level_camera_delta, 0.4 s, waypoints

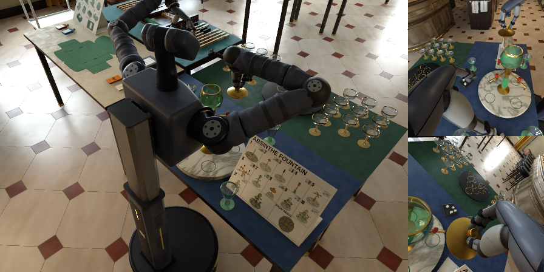R 158 724 1046, 1 100 1, 54 -1 84, 11, tips 16 33 124, 25 60 126, 7 59 125, -10 43 56, -22 42 51. L -103 672 1393, -13 87 -48, -97 0 25, 96, tips 15 10 123, 24 -104 125, 6 -104 125, -10 -40 66, -21 -39 59. Base. Camera 1193, 1 70 72, 100 -2 0

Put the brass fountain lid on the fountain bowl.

R405490550501448502489t502515495i498491497m500494497r500499500l501499500 L500500500500500500499t500500500i500500500m500500500l500500500 B500500500
